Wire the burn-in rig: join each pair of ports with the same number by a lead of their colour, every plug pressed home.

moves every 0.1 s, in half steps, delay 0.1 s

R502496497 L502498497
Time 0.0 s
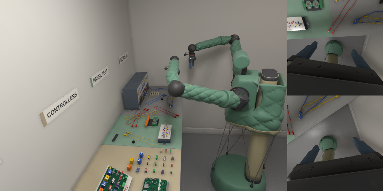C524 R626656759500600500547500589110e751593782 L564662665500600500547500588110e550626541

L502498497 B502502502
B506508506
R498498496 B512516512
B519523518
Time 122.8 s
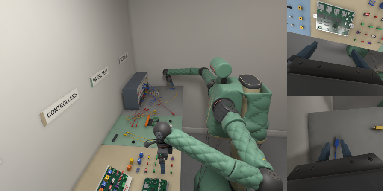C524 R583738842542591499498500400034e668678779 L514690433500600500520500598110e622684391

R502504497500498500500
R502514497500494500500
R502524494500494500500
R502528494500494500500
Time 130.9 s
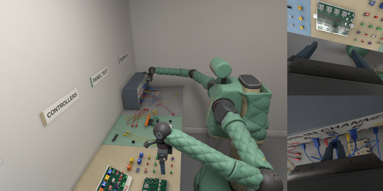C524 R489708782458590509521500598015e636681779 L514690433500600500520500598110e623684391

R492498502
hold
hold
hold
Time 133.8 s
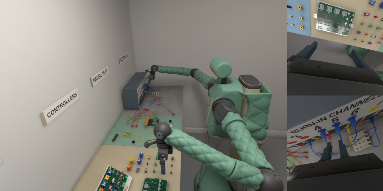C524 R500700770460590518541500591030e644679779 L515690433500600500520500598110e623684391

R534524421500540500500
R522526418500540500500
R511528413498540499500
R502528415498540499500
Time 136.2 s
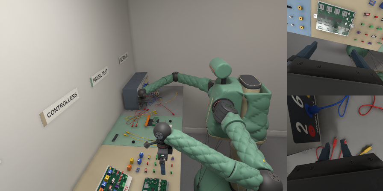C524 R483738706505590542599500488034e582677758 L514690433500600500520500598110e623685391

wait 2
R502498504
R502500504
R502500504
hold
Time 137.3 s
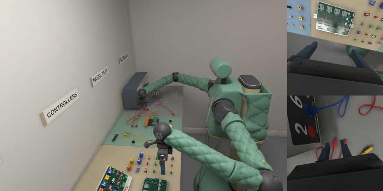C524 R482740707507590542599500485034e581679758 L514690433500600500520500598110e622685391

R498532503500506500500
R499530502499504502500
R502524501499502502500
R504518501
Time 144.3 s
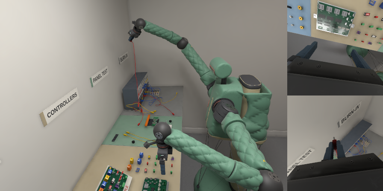C524 R466556695448564556573500568012e595578717 L514690433500600500520500598110e622684391

R502496489
R498492474
R492490451e470488455
R487488433e464484442
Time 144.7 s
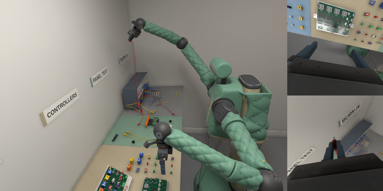C524 R464555689448564556573500568012e592577713 L514690433500600500520500598110e622684391

R487486423e460484434
R487486423e458486433
R487486426e458488433
R486486428e459490432
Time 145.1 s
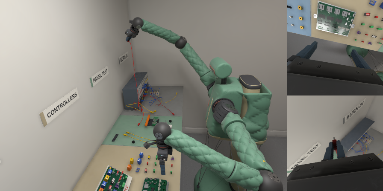C524 R460553672448564556573500568012e587573701 L514690433500600500520500598110e622684391

R488486429e459492429
R488486429e460494427
R490488440e464496435
R494490452
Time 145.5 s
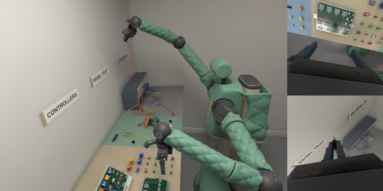C524 R457551657448564556573500568012e582571689 L514690433500600500520500598110e622684391

R497492469
R500494483
hold
hold
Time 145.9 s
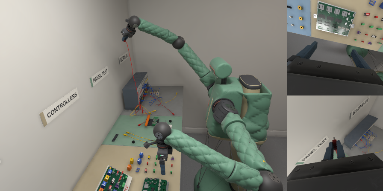C524 R456550652448564556573500568012e580571685 L514690433500600500520500598110e622684391

hold
hold
hold
hold
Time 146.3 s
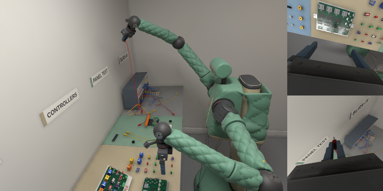C524 R456550652448564556573500568012e580571685 L514690433500600500520500598110e622684391

hold
hold
hold
hold
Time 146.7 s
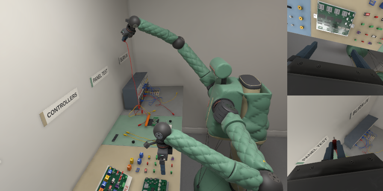C524 R456550652448564556573500568012e580571685 L514690433500600500520500598110e622684391

hold
hold
hold
hold
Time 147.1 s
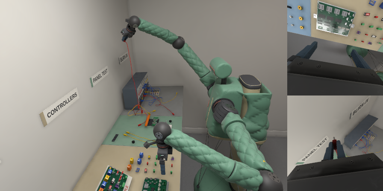C524 R456550652448564556573500568012e580571685 L514690433500600500520500598110e622684391

hold
hold
hold
hold
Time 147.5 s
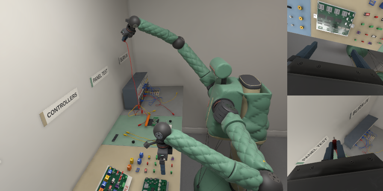C524 R456550652448564556573500568012e580571685 L514690433500600500520500598110e622684391

R501510513
R499524526500498500500
R494544544498496499500
R492556555498494499500e494528549
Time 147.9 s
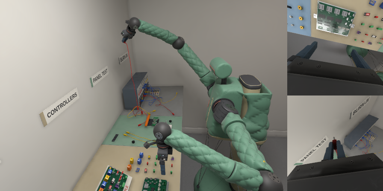C524 R455555656447564555572500569012e580573691 L514690433500600500520500598110e622684391

R491564559498494499500e496528553
R492564558498494499500e496532553
R492564558498492499500e495536554
R495566557498492499500e496538555
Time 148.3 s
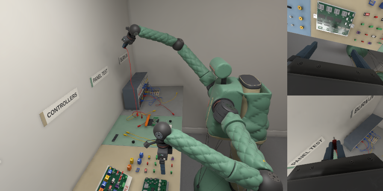C524 R452569669445565552569500573012e582579705 L514690433500600500520500598110e622684391

R500568560498492499500e501540559
R505570564498492499500e505540561
R511572566497492498500e509542562
R515572563497492498500
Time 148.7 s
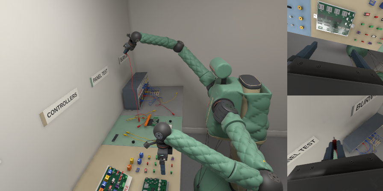C524 R452585681443566548564500576012e586587720 L514690433500600500520500598110e622684391

R522574563498492496500
R525576563498490496500e521548565
R527580567498490496500e527550567
R530578566498490496500e528552565
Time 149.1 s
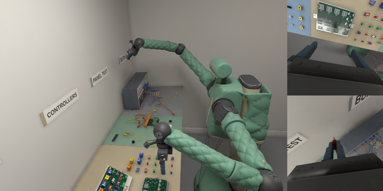C524 R457602695441568543559500581012e593597736 L514690433500600500520500598110e622684391

R534578564496490495500e531554562
R539580560496488495500e536556561
R544582556496488495500e542558560
R549580552496488495500e544556556
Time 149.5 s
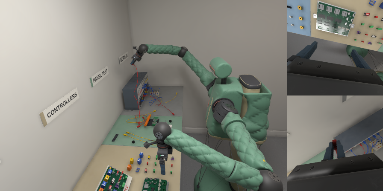C524 R464619707440571537552500585012e603609751 L514690433500600500520500598110e622685391

R558582549496488495500e548558557
R564582545496488495500e552560555
R567582543496488492500e556562550
R570584540496488492500e558564546
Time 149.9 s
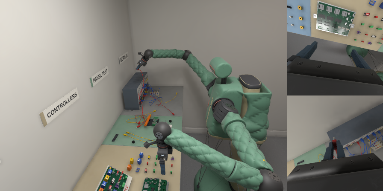C524 R477637717440574530544500590012e617622763 L514690433500600500520500598110e623684391

R569582537497488493500e559562542
R569582534497488493500e559560538
R567588529496488492500
R565592518497488491500
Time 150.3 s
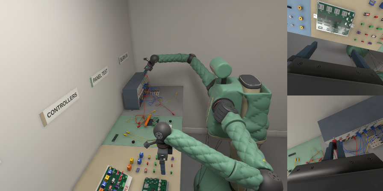C524 R491656724441577523536500593012e632636772 L514690433500600500520500598110e622684391

R562594505497488491500
R557596495497490491500e535546516
R553600483495490489500e530538513
R548598475497490491500e520532509
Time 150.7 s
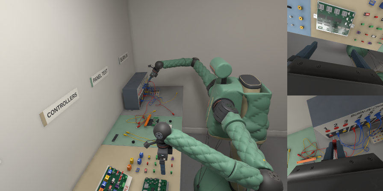C524 R502676723445582516529500596012e641647776 L514690433500600500520500598110e622684391

R543604471498490489500e510530507
R533606472498490489500e499526504
R511608476496492488500e482516502
R490608483496494488500e462508499
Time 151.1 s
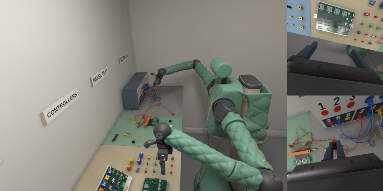C524 R508699717450586511522500598012e643653777 L514690433500600500520500598110e622684391

R467602492498496489500e440500493
R451592498498498492500e430494489
R445576504497500493500
R445566506498500496500
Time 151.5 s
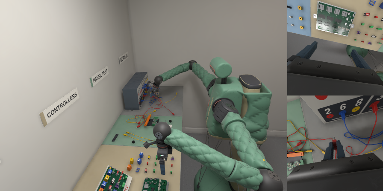C524 R499720716457590509520500598012e630653776 L514690433500600500520500598110e622685391

R451554508499500497500
R456548509
R458540508500500500500
R466534508e456498487
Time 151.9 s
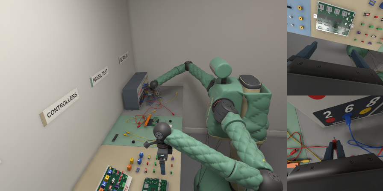C524 R488731717458590509520500598012e619654773 L514690433500600500520500598110e622685391

R474524506
R484512506
R493504503
hold
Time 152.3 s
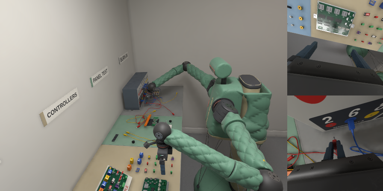C524 R484735718458590509520500598012e615653772 L514690433500600500520500598110e623685391

hold
hold
R492498504
R481498507
R471496507
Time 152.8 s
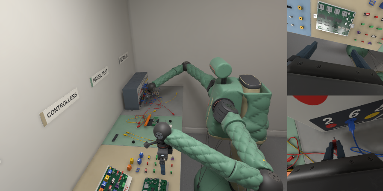C524 R483735718458590509520500598012e613653771 L514690433500600500520500598110e622684391

R468496508
R474498506
R485498504
R489496505
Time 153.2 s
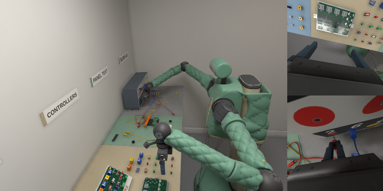C524 R476735719458590509520500598012e609653770 L514690433500600500520500598110e622684391

R492496504
R493498503
R492498504
hold
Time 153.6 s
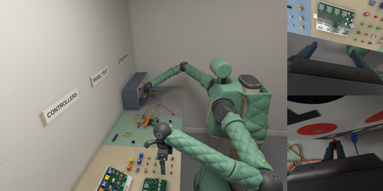C524 R474735720458591509520500598012e607653769 L514690433500600500520500598110e623684391

hold
hold
R492498504501500503500
R487500505501500506500e480498491
R482500505
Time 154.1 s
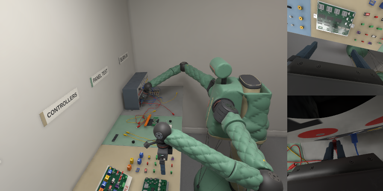C524 R473735720458590508520500598012e607653769 L514690433500600500520500598110e622684391

R484502506503502507500
R484502506
hold
R494500506501500503500
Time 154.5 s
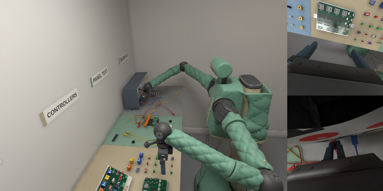C524 R473735720457590509520500598012e606653768 L515690433500600500520500598110e622684391

R503498502498500499500
R504498501
R504498501
hold
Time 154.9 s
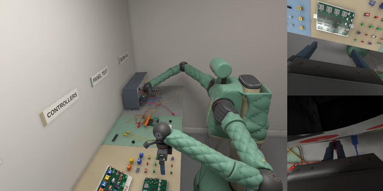C524 R473735720458590509520500598012e606653769 L514690433500600500520500598110e622684391

hold
hold
hold
R503498499500500500512
hold
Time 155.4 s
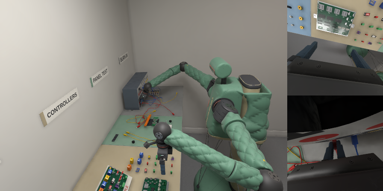C524 R473735720458590509520500598012e607653769 L514690433500600500520500598110e623684391

hold
hold
R506490502
R512474501
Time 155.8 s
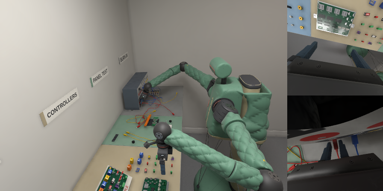C524 R473734720458590509521500598024e607653769 L514690433500600500520500598110e623684391

R515458488e499486497
R516446470500502500500e491476492
R506446444500504500500e469472481
R490458418500506500500e445470470
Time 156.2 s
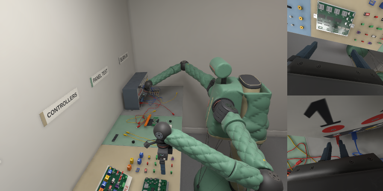C524 R475725714458590510522500598024e607648768 L514690433500600500520500598110e623684391

R477472402500506500500e423468457
R470482395498506499500e413474451
R470486395498506499500e410478447
R471490393500506500500e408480440
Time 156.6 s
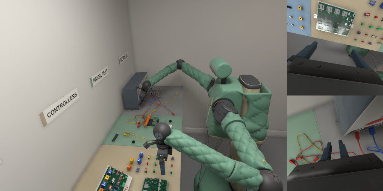C524 R469720691459591511526500596024e591642759 L514690433500600500520500598110e622684391

R471494396500506500500e410482437
R471496393500506500500e409486431
R470496395499508502500e411488428
R469498392499508502500e412492423
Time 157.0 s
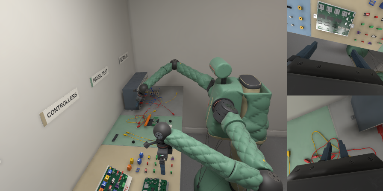C524 R462720668460591514531500595024e574638746 L514690433500600500520500598110e623684391

R470496395500506500500e415492418
R469498392500506500500e417494415
R468498394499506502500e420498412
R470498395499506502500e425500411
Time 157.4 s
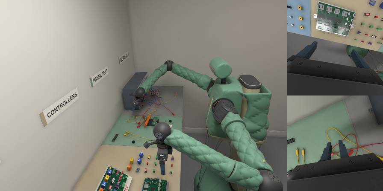C524 R455720646460591516536500593024e557636729 L514690433500600500520500598110e623684391

R470496395500506500500e427504405
R469496392500506500500e429506399
R471502393500508500500e433512399
R470506395499508502500e435516396
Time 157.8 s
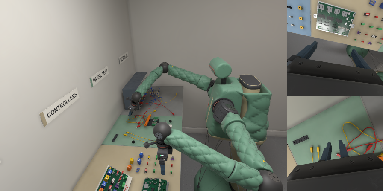C524 R448720622462591518541500591024e544635710 L514690433500600500520500598110e622684391

R470512398499506502500e441520395
R472516399499506502500e443526391
R473526407500506500500e449536398
R477536419500504500500e456540408
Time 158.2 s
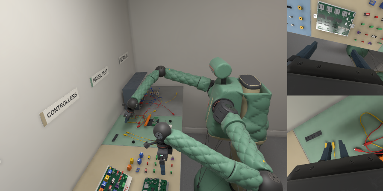C524 R441725601463591520546500589024e533639689 L514690433500600500520500598110e622684391

R484544441499502502500e464542425
R491550467499502502500e475542452
R498544489
R502532497
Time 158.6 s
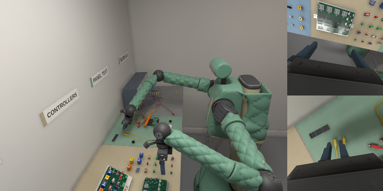C524 R438735592463591520547500588024e528645680 L514690433500600500520500598110e622684391

R503516499
hold
hold
hold
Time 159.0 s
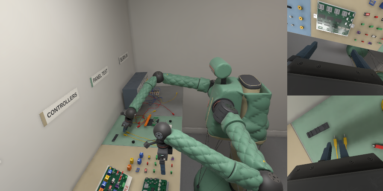C524 R438738591463591520547500588024e528647680 L514690433500600500520500598110e623684391

hold
R501506503500506500500
R499518502500510500500
R497528501500512500500
R497532501500510500500e487530469
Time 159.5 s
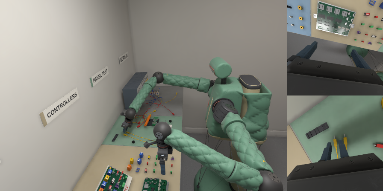C524 R438741591464591522551500586024e527650678 L514690433500600500520500598110e623684391

R500530500500506500500e489526473
R502524501e490526479
R502516501e492522483
R502512501
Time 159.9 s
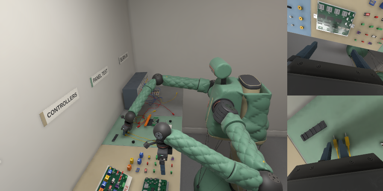C524 R437747591465591523554500584024e526653676 L514690433500600500520500598110e622684391

R502506501
R503502502
R503500502
R502498501499500502476
